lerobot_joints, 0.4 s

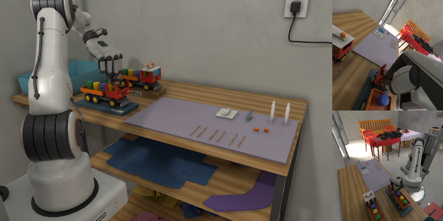R joints -41 33 72 -77 133 85, 548 265 121, -2 -7 -100, -6 -100 7, 0, tips 22 57 176, 23 77 179, 9 64 89, -15 61 79, -31 60 72. Torso joints 375. Base. Camera -258 -545 465, 76 51 -40, 55 -84 -3
{"j1.pos": -40.9, "j2.pos": 33.2, "j3.pos": 71.6, "j4.pos": -77.1, "j5.pos": 132.5, "j6.pos": 85.4, "grip.pos": 0, "thumb_x.pos": 21.6, "thumb_y.pos": 56.6, "thumb_z.pos": 176.3, "index_x.pos": 23.2, "index_y.pos": 76.9, "index_z.pos": 178.6, "middle_x.pos": 9.2, "middle_y.pos": 63.7, "middle_z.pos": 89.1, "ring_x.pos": -14.7, "ring_y.pos": 60.9, "ring_z.pos": 79.4, "little_x.pos": -31.4, "little_y.pos": 59.7, "little_z.pos": 72.4, "t1.pos": 375.4, "forward.pos": 0.0, "left.pos": 0.0, "turn_left.pos": 0.0}

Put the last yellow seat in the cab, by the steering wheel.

{"j1.pos": -41.0, "j2.pos": 33.1, "j3.pos": 72.3, "j4.pos": -76.3, "j5.pos": 131.1, "j6.pos": 86.2, "grip.pos": 0, "thumb_x.pos": 23.6, "thumb_y.pos": 71.7, "thumb_z.pos": 171.2, "index_x.pos": 25.5, "index_y.pos": 60.6, "index_z.pos": 172.6, "middle_x.pos": 9.2, "middle_y.pos": 63.7, "middle_z.pos": 88.9, "ring_x.pos": -14.2, "ring_y.pos": 60.6, "ring_z.pos": 79.8, "little_x.pos": -30.7, "little_y.pos": 59.7, "little_z.pos": 72.4, "t1.pos": 375.4, "forward.pos": 0.0, "left.pos": -0.2, "turn_left.pos": 0.0}
